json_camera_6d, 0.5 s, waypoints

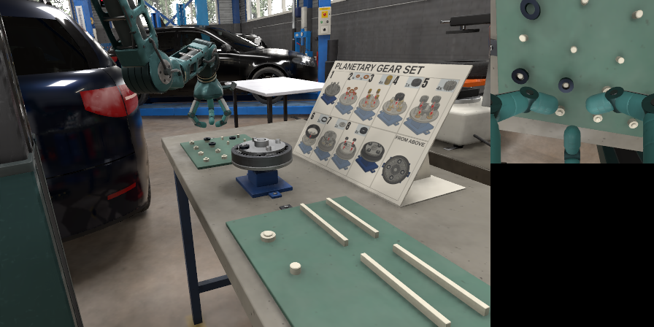R -110 -119 1124, 5 95 32, 4 31 -95, 34, tips 0 -25 136, 22 12 137, -22 13 136. Base. Camera 318, -5 -94 -32
{"arm": {"position": [-0.110, -0.119, 1.124], "rotation": [0.998, -0.064, 0.021, 0.041, 0.315, -0.948], "gripper": 0.034, "thumb": [0.000, -0.025, 0.136], "index": [0.022, 0.012, 0.137], "middle": [-0.022, 0.013, 0.136]}, "base": [0.000, 0.000, 0.000]}

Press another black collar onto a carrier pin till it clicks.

{"arm": {"position": [-0.110, -0.101, 1.140], "rotation": [0.998, -0.066, 0.021, 0.041, 0.325, -0.945], "gripper": 0.034, "thumb": [0.000, -0.025, 0.136], "index": [0.021, 0.012, 0.136], "middle": [-0.021, 0.012, 0.136]}, "base": [0.000, 0.000, 0.000]}
